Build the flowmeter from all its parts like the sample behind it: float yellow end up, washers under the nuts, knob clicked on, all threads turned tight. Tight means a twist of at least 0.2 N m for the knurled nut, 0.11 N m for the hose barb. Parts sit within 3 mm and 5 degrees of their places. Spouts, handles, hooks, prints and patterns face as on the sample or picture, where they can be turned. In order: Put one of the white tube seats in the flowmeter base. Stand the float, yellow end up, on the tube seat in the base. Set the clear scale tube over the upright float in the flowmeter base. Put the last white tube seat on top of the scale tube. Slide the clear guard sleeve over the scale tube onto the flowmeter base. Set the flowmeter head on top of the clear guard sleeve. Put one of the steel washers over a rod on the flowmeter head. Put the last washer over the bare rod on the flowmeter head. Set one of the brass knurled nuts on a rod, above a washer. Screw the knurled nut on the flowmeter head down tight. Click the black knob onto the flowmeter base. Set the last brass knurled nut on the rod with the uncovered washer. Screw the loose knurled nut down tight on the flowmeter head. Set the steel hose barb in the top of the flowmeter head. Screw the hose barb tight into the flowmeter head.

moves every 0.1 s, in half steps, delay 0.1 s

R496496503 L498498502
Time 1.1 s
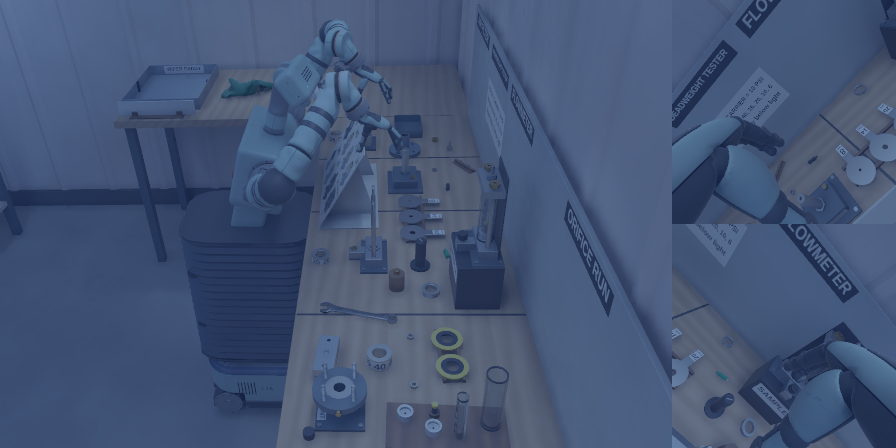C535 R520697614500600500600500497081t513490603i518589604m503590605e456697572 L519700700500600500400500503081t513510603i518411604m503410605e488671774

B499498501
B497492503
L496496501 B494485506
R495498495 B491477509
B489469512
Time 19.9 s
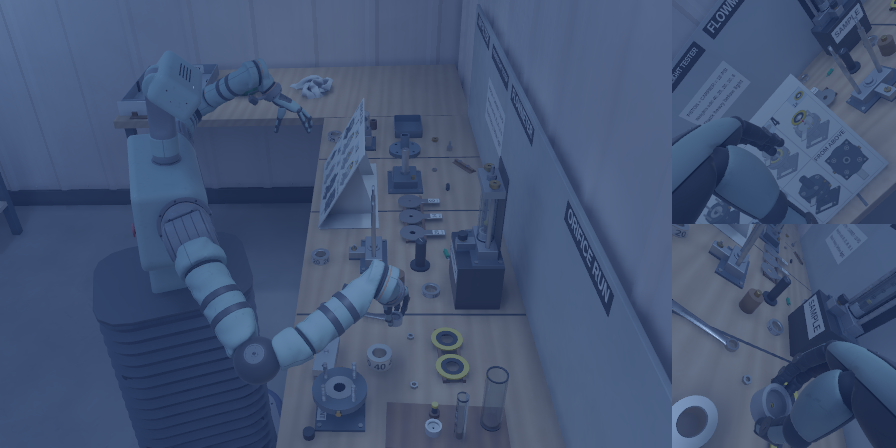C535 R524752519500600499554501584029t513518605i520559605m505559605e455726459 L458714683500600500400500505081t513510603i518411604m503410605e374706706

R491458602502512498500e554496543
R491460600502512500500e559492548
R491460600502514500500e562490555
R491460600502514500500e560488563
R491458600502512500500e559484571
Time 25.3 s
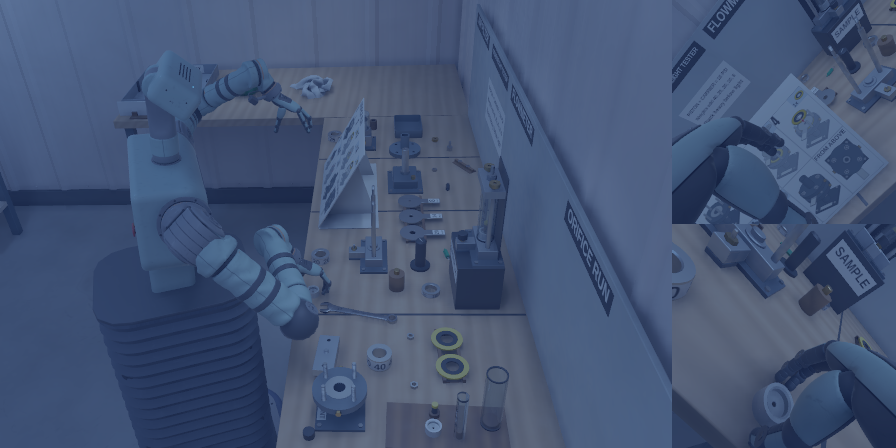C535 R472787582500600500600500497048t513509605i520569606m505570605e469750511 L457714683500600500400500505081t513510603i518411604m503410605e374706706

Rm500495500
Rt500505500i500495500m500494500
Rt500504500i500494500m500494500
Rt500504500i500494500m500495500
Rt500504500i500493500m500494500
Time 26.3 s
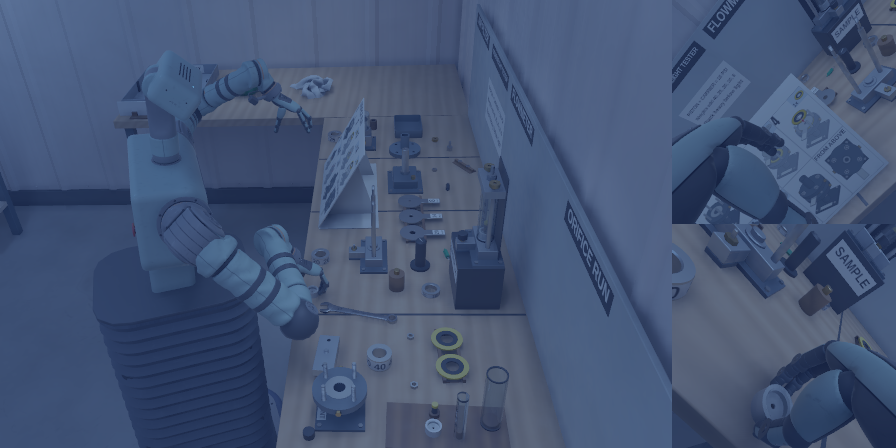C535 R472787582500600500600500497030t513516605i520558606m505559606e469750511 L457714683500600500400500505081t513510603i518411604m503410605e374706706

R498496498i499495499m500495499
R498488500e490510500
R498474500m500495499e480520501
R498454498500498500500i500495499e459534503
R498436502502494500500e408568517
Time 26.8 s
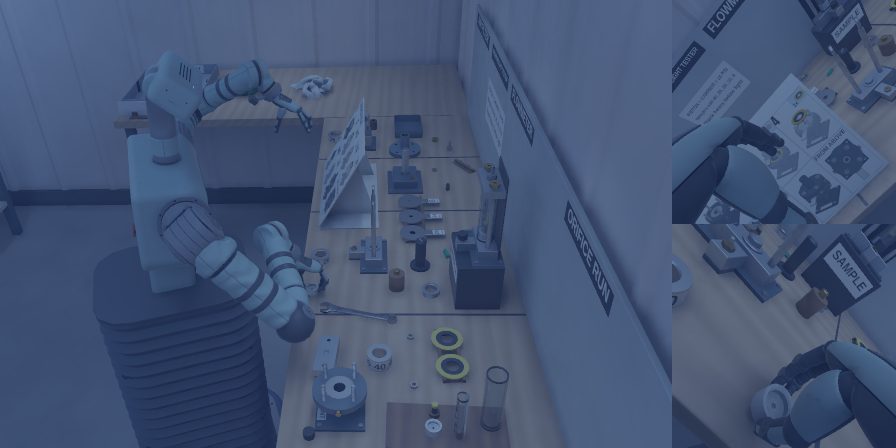C535 R472783582500600500600500497029t513517604i520558606m505559606e467752511 L457715683500600500400500505081t513510603i518411604m503410605e374706706

R507432507500492498500t500511498i500494499m500495498e379576543
R522440512498492498500t500512498m500494498e407550559
R540456529498492498500
R551470549500492498500
R543474568500490500500
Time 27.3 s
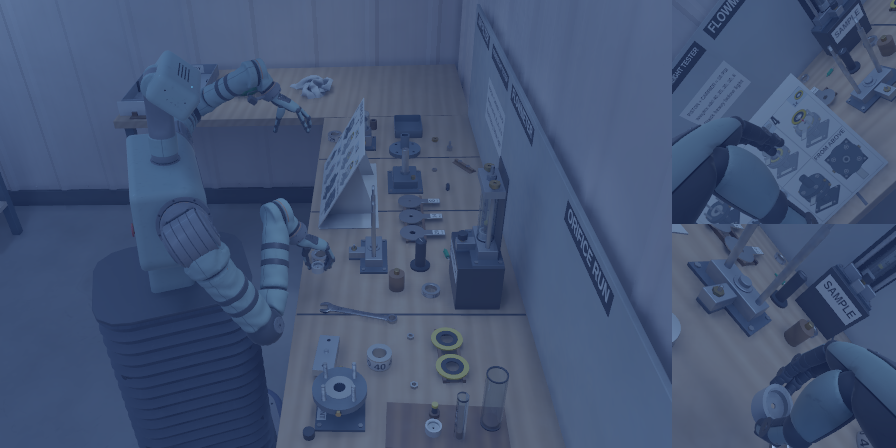C535 R478768587500600499600500504028t513517605i521558606m506559605e447764522 L457714683500600500400500505081t513510603i518411604m503410605e374706706

R527472582502490500500e554458564
R519468590502490498500e558448564
R522468589502488498500e567434560
R542474576502488498500e585414537
R568478556502490498500e597398514
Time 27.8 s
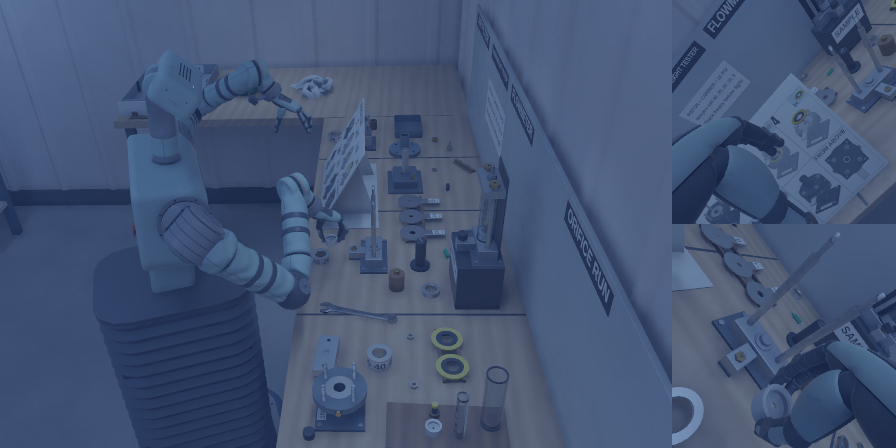C535 R487762611500600499599501514028t513517605i521558606m506559605e463752538 L457715683500600500400500505081t513510603i518411604m503410605e374706706

R587482535502490500500e579406501
R596488522504490501500t502512497e553430497
R590498517504488499500
R577514513502488498500
R554532507502490498500
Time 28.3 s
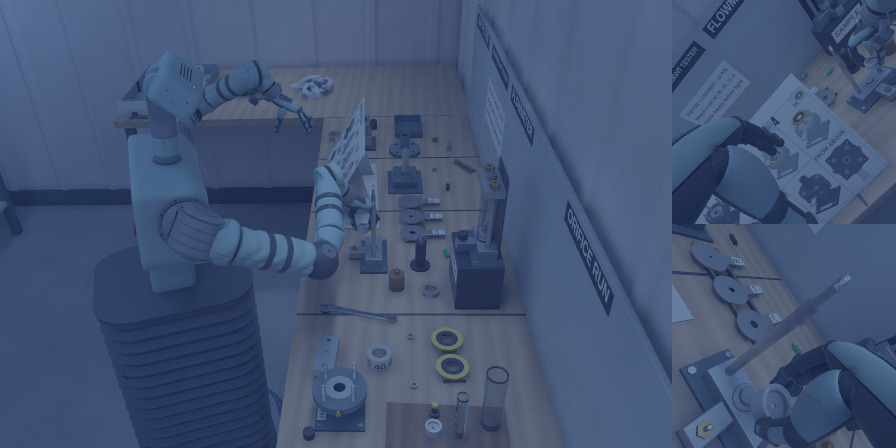C535 R510761620500600499597501524028t513518604i521558606m506559605e481731540 L458714683500600500400500505081t513510603i518411604m503410605e374706706

R532546503502492498500
R516542501502494498500
R505526497
R499510496
R498500498
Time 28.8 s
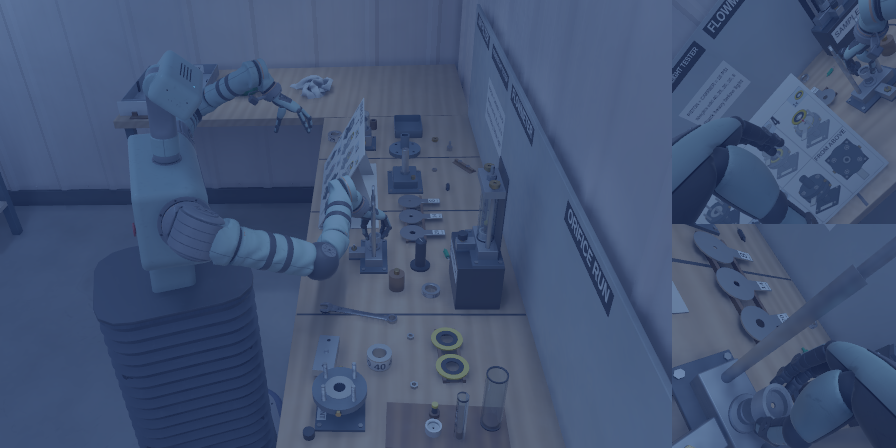C535 R517771621500600500596500529028t514518604i521558606m506559605e481731540 L458714683500600500400500505081t513510603i518411604m503410605e374706706

hold
hold
R496500501
R493506505
R495512503
R498516500
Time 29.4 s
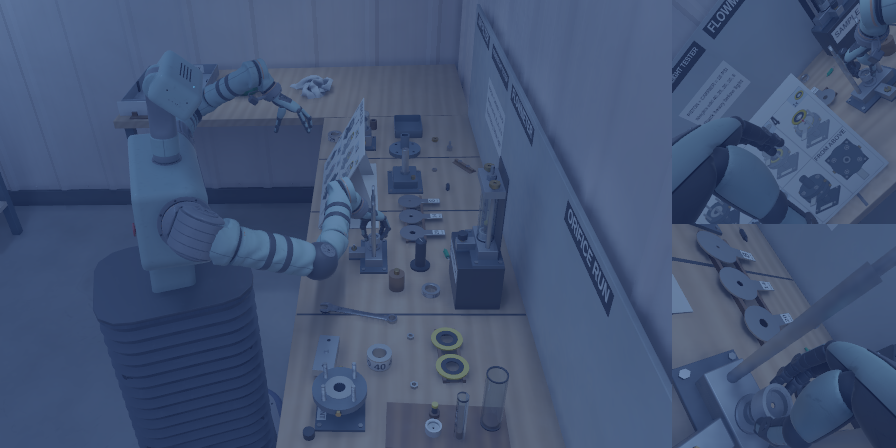C535 R516772622500600500596500529028t514518604i521558606m506559605e480731540 L457714683500600500400500505081t513510603i518411604m503410605e374706706

R498514498
R499510496
R498504498
hold
R498498498
hold
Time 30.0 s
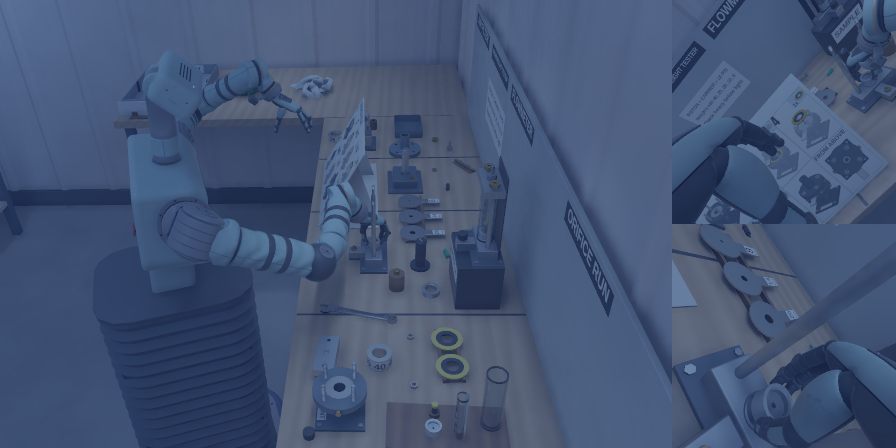C535 R516776622500600500596500529028t514518604i521558606m506559605e479732541 L457714683500600500400500505081t513510603i518411604m503410605e374706706

Rt500509499i499495499m499495499
Rt500503500i500498500m500498500
Rt500499500i500501500m500501500
Rt500499500i500502500
Rt500498500i500502500m500502500
R498496498t500498500i500503500m500503500
Rt500494500i500507500m500507500
Rt500495500i499507500
Rt500498500i499505499
hold
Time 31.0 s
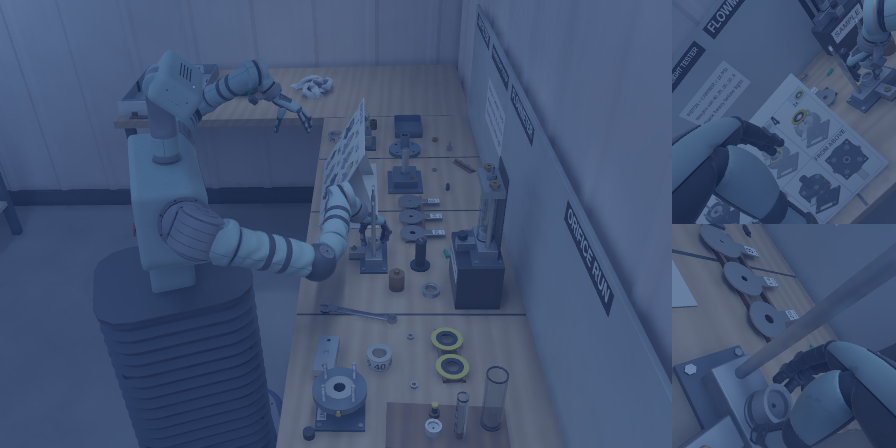C535 R516776622500600500596500529043t513511604i520566606m506566606e479732541 L457714683500600500400500505081t513510603i518411604m503410605e374706706

hold
hold
R498494498
R496488497i500499500
R494480497
R494476497
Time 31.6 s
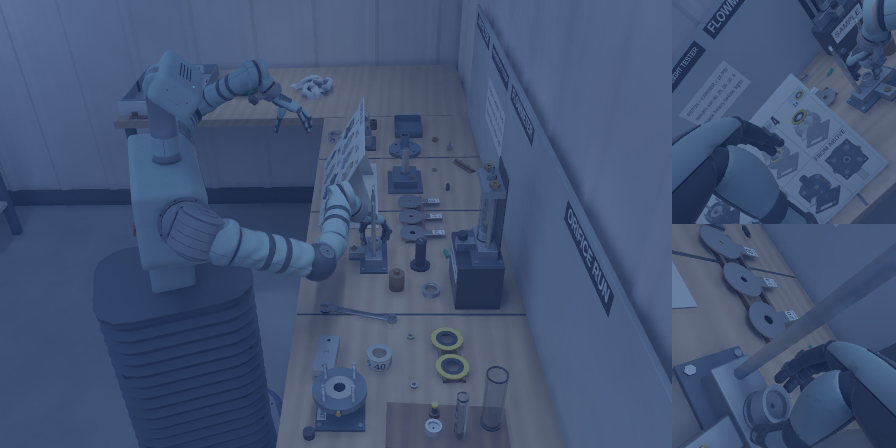C535 R516775622500600500596500529043t513512604i520567605m506567606e479732541 L457714683500600500400500505081t513510603i518411604m503410605e374706706

R494478497
R496486497500500502500
hold
hold
hold
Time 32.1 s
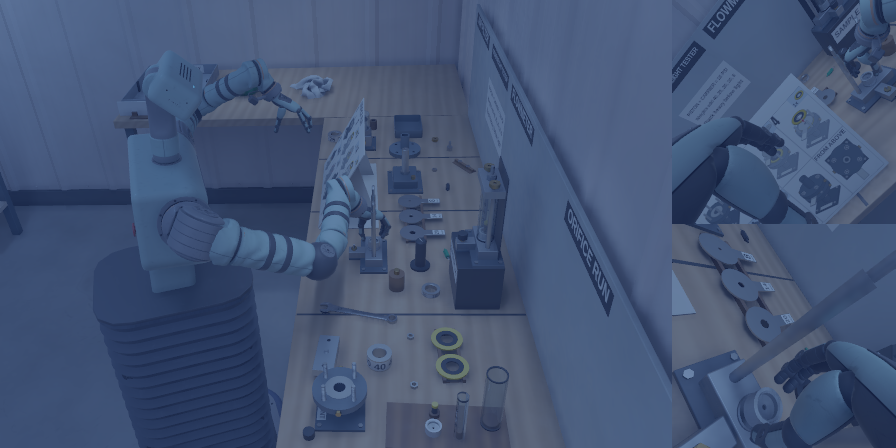C535 R515771622499600500596501529043t513512604i520566605m506567606e480731541 L457714683500600500400500505081t513510603i518411604m503410605e374706706

Rt500506500i500495500m500494499
Rt500511500i500489500m500488499
Rt500512500i500488500m500487500
Rt500506500i500495500m500495500
Rt501512497i499494499m499495498
Rt499500500i500498500m500497500
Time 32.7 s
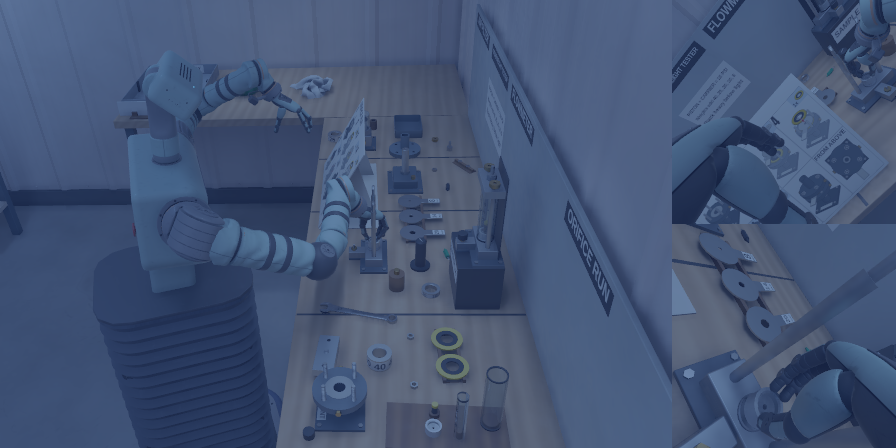C535 R515771622499600500596501529021t513523605i520556605m506556605e480731541 L457714683500600500400500505081t513510603i518411604m503410605e374706706

Rt499502500i500497500
Rt500510497i500494498m500495498
Rt504530486i498484494m499485493
Rt500501500i500500501m500499500
R498498498t501508497i499496499m500495499
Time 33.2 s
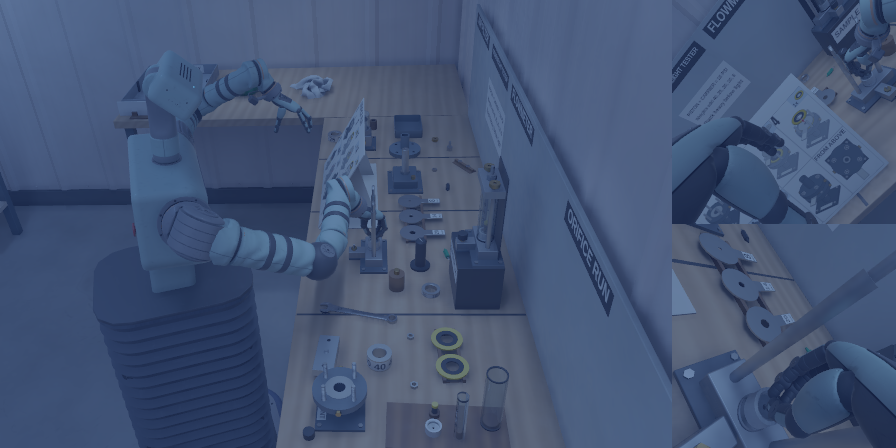C535 R515771622499600500596501529000t514540599i519546603m505545601e480731541 L457714683500600500400500505081t513510603i518411604m503410605e374706706

R498504498t499486505i501506502m501508504
R498508498
R498510498m500506502
R499512496
R499516496t499493502e500500500
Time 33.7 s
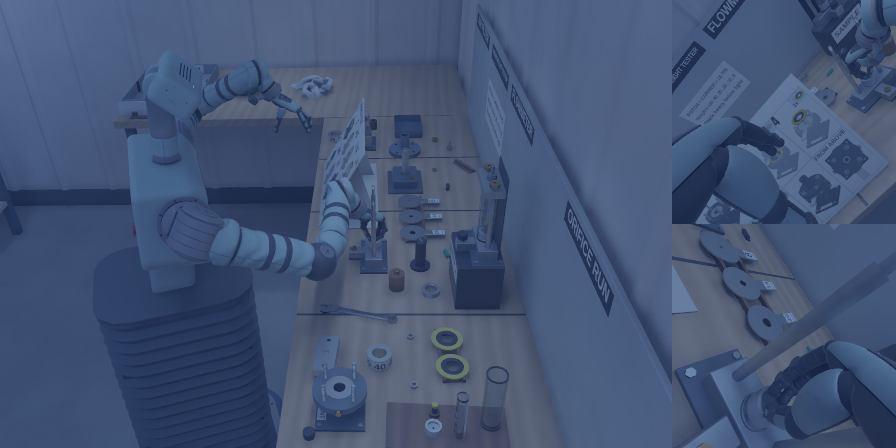C535 R515773622500600500596500529005t513532603i520549604m506551604e480732541 L457714683500600500400500505081t513510603i518411604m503410605e374706706

R498518498t499492502i500504501
R499518496t499491503i500505502m500503502
R499516496t499490503i501506502m500504502
Rt499488503i501507502m500505502
Rt499487503i502508502m500505503
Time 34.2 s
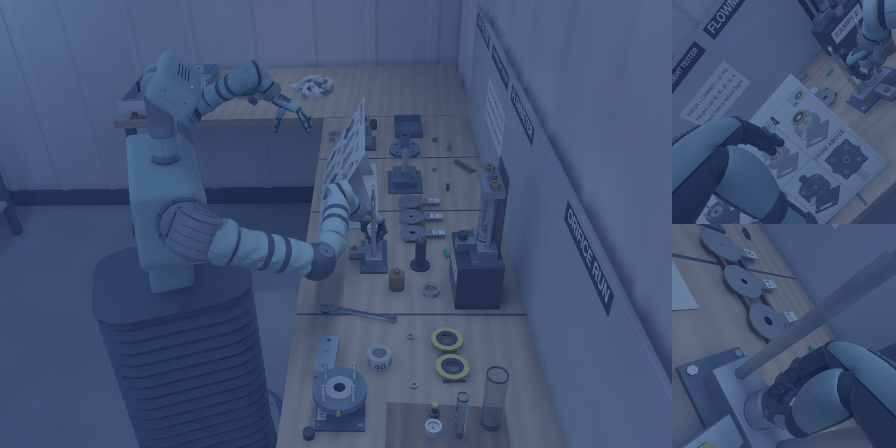C535 R515774622500600500596500529004t513532603i519548604m505550604e480732541 L457714683500600500400500505081t513510603i518411604m503410605e374706706

Rt499485503i502509502m500506503
Rt499484503i502510503
Rt499477502i502517502m500513503
Rt499473502i502521502m500517503
R497508495t499470501i502523501m500519503
R498496498t499468502i502524502m500520504
R498476500t499469501i502522502m500516503
R500446500t500501500i501503500m500511502
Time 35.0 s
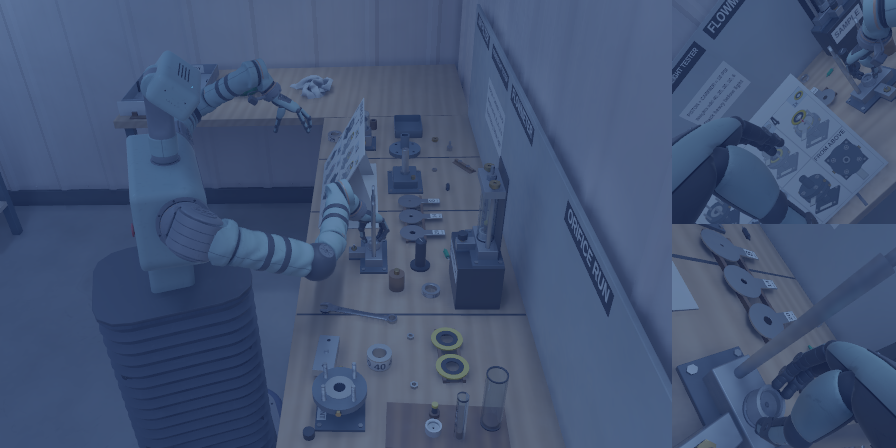C535 R515773622500600500596500529040t512511605i520565605m505561605e480732541 L457714683500600500400500505081t513510603i518411604m503410605e374707706

R498416498t501514500i499490500m500495499
R496396497t501517500i499487500m500490499e519460509
R496390497m500490499e520452513
R498390498m500494499
R501390494498502500500t500502500
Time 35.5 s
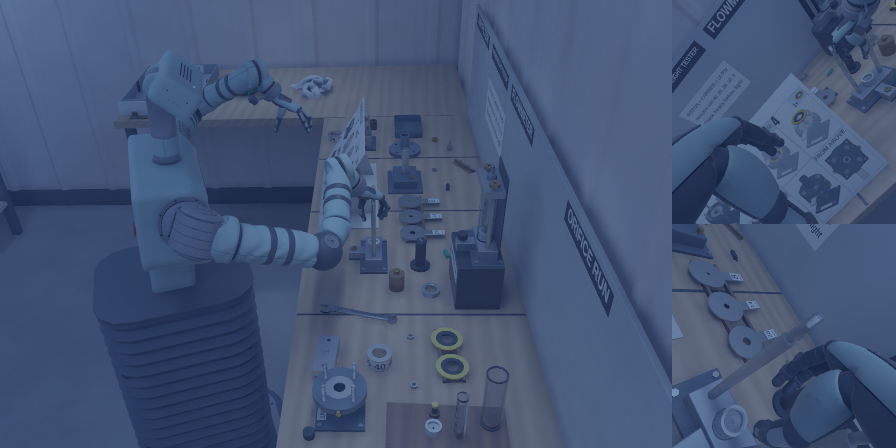C535 R515751622500600500596500529032t513517605i520561606m505562606e484724542 L457714683500600500400500505081t513510603i518411604m503410605e374706706

R502390488
R504402474500502500500
R506418454
R510444431
R515474409500502500500
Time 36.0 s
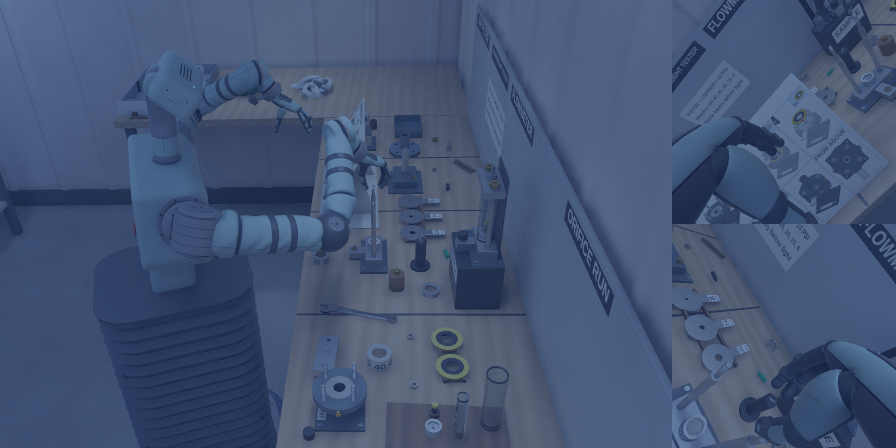C535 R516724617500600500596500528029t513519605i520560606m505560605e488712542 L457715683500600500400500505081t513510603i518411604m503410605e374706706

R519502398
R519522396
R519534398
R517538397498502502500
R517538397e478540413
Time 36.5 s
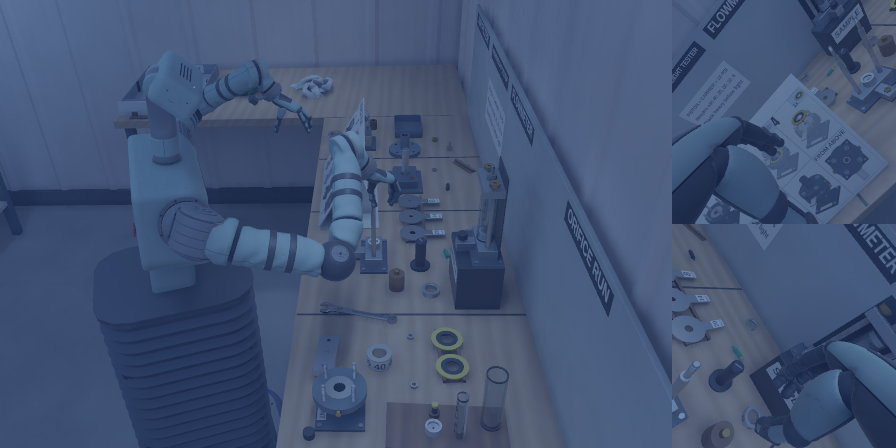C535 R522725591500600500596500527029t513519605i520560606m505560605e490717519 L458714683500600500400500505081t513510603i518411604m503410605e374706706

R517538397e471542416
R517536397500502500500e465536417
R517536399e461530420
R517536399e456526424
R517538399e453524427
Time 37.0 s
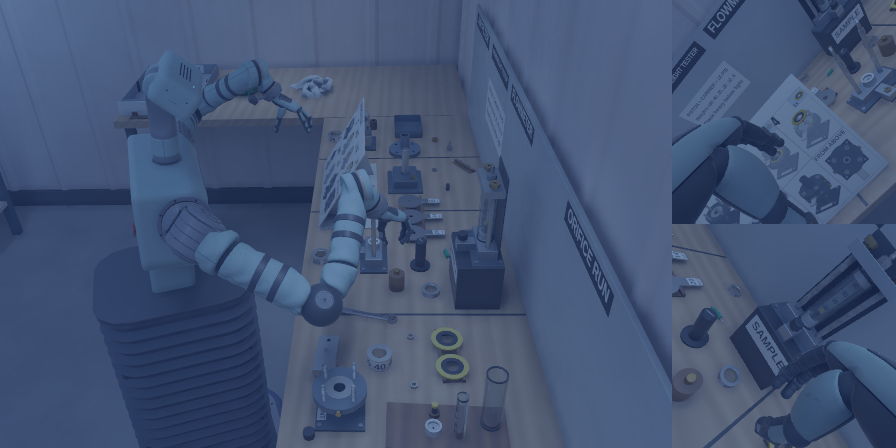C535 R527736563500600500597500526029t513519605i520560606m505560605e482727494 L457714683500600500400500505081t513510603i518411604m503410605e374706706

R519536400498502500500e453520431
R519536400e450516437
R517536399e449514443
R517536399500502500500
R517536399
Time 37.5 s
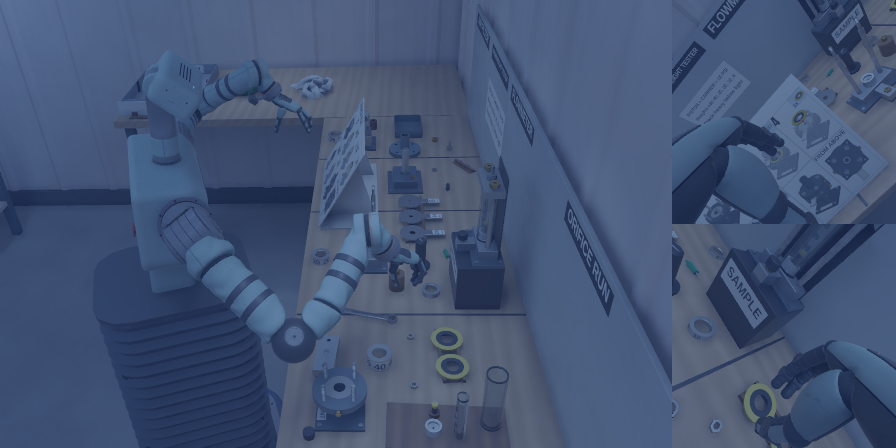C535 R532747535500600500597500525029t513519605i520560606m505560605e468732475 L458714683500600500400500505081t513510603i518411604m503410605e374707706

R517534401
R517536401
R517536401498502500500
R518534402e466508482
R518534402
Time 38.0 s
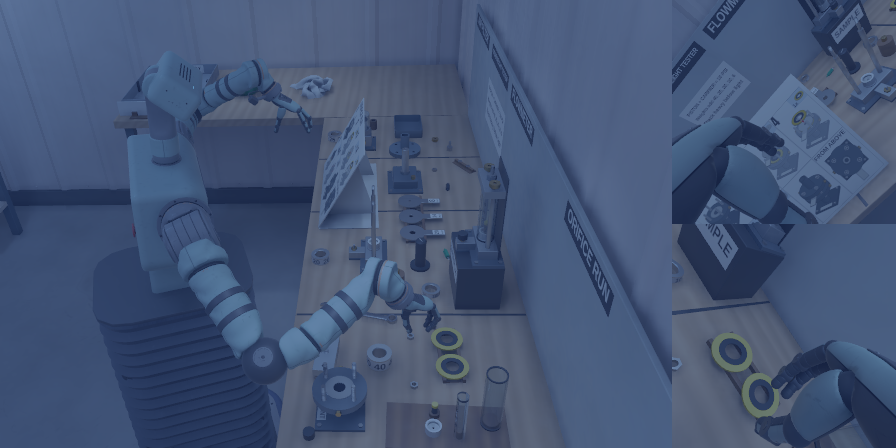C535 R538758508499600500597501524029t513519605i520560606m505560605e455733464 L457714683500600500400500505081t513510603i518411604m503410605e374707706

R517536401
R516536403500502498500
R515534413
R512534431498502500500
R506532454
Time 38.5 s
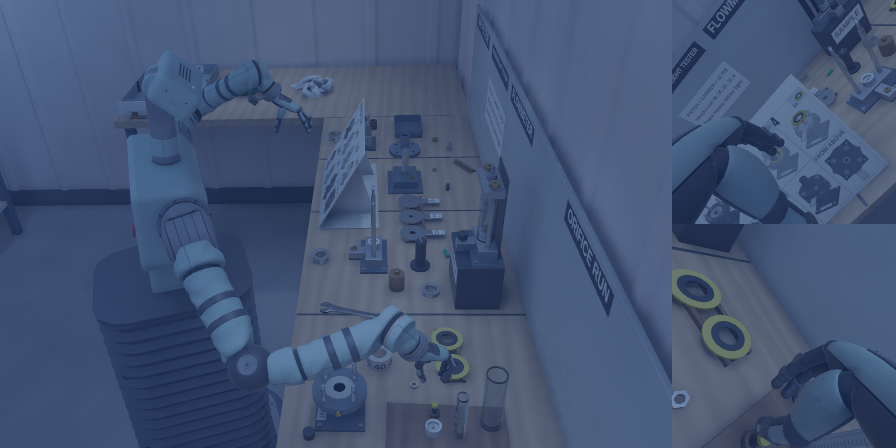C535 R543768481500600500597500523029t513519605i520560606m505560605e449734461 L458714683500600500400500505081t513510603i518411604m503410605e374707706

R502528478
R499518494
hold
hold
hold
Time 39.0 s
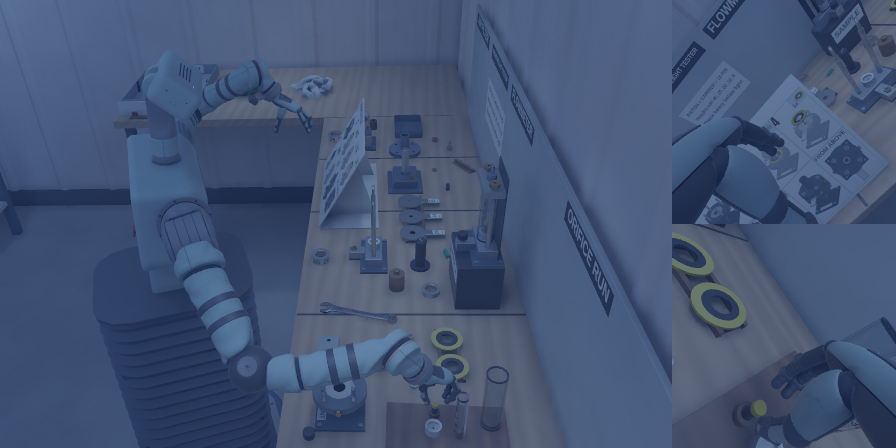C535 R544775474499600499597501522029t513519605i520560606m505560605e449736462 L458714683500600500400500505081t513510603i518411604m503410605e374706706

hold
hold
R498496502
R497496504
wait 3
R496502499
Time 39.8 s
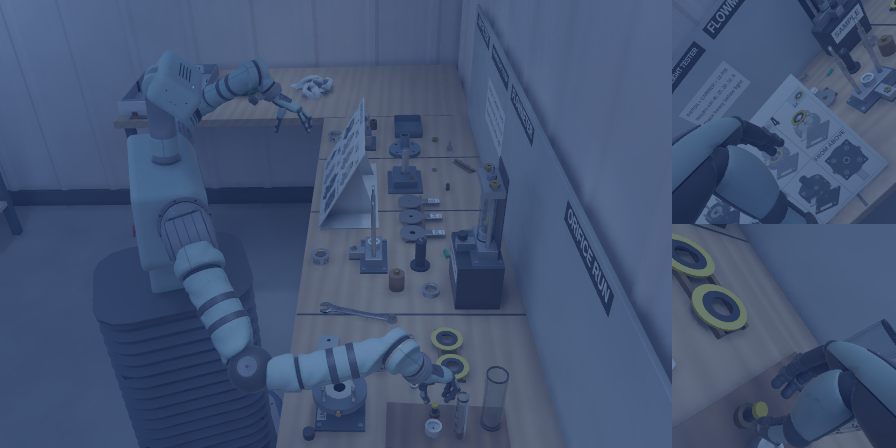C535 R544775475499600499597501522029t513519605i520560606m505560605e449736462 L458714683500600500400500505081t513510603i518411604m503410605e374706706

R494508501502500498500
R494512501
R494514501
R496512501
R498508500
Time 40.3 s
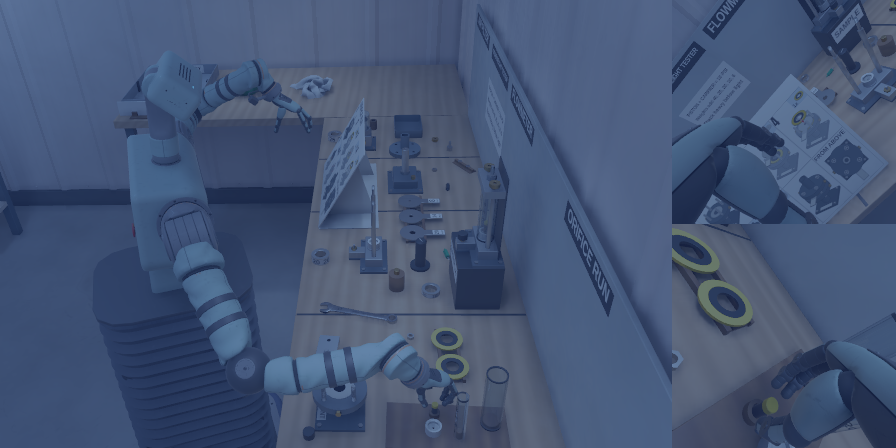C535 R543778475500600500597500522029t513519605i520560606m505560605e448737462 L458714683500600500400500505081t513510603i518411604m503410605e374706706

R498504500
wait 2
R498496500
Rt500503500i500496500m500497500
Rt500505500i500494500m500495500
Ri500494500
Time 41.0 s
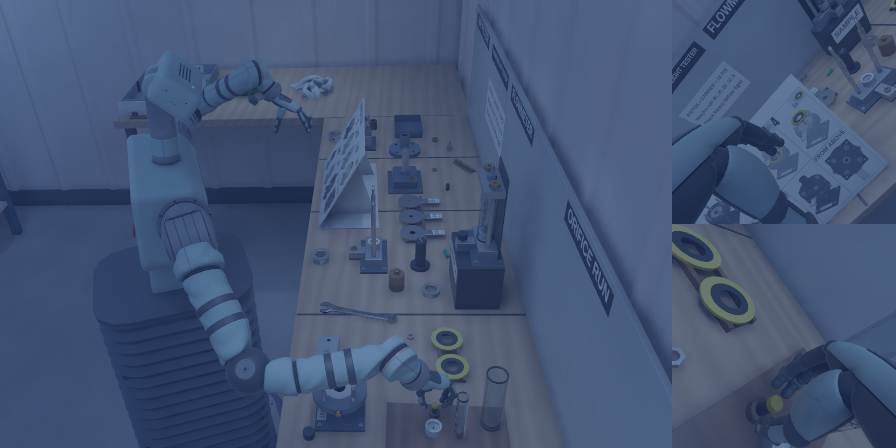C535 R543779475500600500597500522028t513519605i520559606m505559605e448738463 L458714683500600500400500505081t513510603i518411604m503410605e374706706

Rt500505500i500493500m500495500
Rt500504500i500493500m500495500
Rt500504500i500493500m500495500
Rt500505500i500493499m500495500
Rt500505500i500493499m500495500
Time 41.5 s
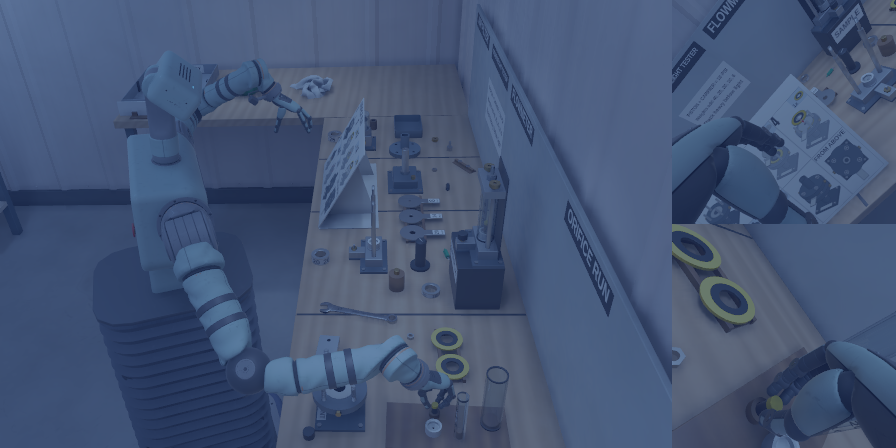C535 R543779475500600500597500522012t513526605i520549606m505551605e448738463 L458714683500600500400500505081t513510603i518411604m503410605e374706706

Rt500501500m500495500
Rt500505498i499498499m500498499
Rt501511496i498497498m500496497
Rt501516494i498496497m500495496
R498496500t501514495i498494498
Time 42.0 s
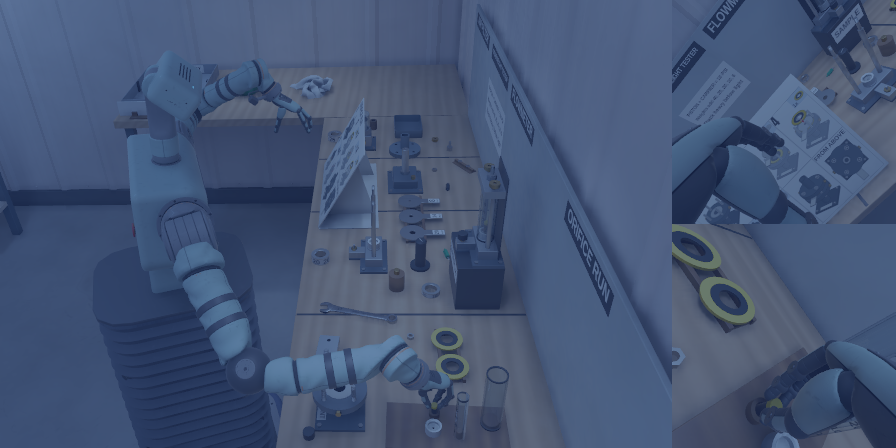C535 R543779475500600500597500523006t513528604i520545605m505549605e448738463 L458714683500600500400500505081t513510603i518411604m503410605e374706706

R498486500m500493497
R498470500t501512496
R498448502e503486492
R497430506
R493414517500502500500
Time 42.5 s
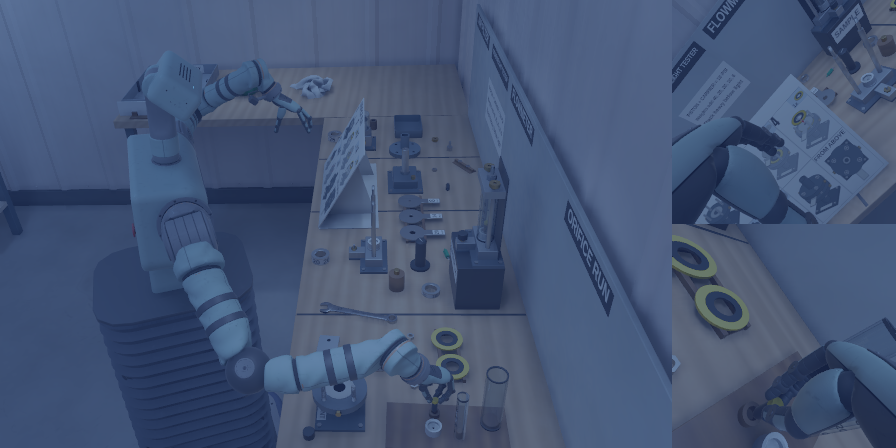C535 R543773475500600500597500522005t513530604i520545605m506550605e448736461 L458714683500600500400500505081t513510603i518411604m503410605e374706706

R487402530
R479412553500502500500
R471430574
R467452588502502500500e512488500
R465474598502502500500e517498509
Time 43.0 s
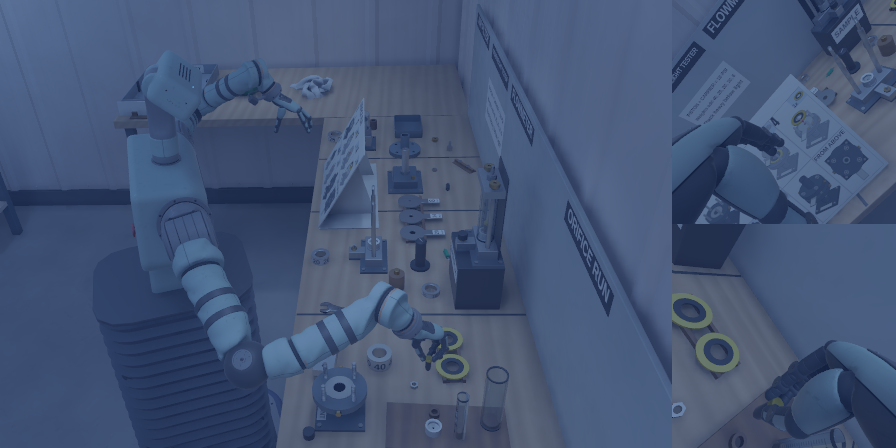C535 R539752487501600499598500521005t513529604i520545605m506550605e449727456 L458714683500600500400500505081t513510603i518411604m503410605e374706706

R465490602e520504513
R462496603e525508518
R462498603500502500500e532510526
R463500601e537512535
R463500601e540514541
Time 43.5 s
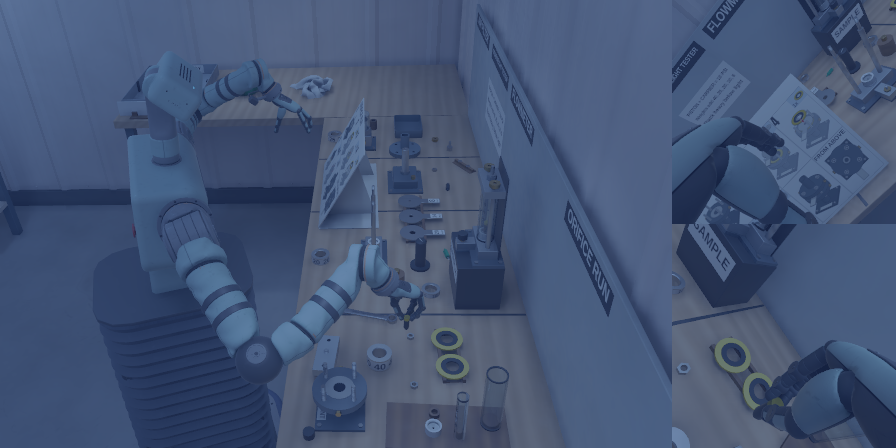C535 R529749514501600499598499519005t513529604i520545605m506550605e455728460 L458714683500600500400500505081t513510603i518411604m503410605e374706706

R463500601502500502500e545516548
R463498601502502502500e547516557
R463498601e548518565
R463498601t500512496i499494498m499492496
R461500601502502500500
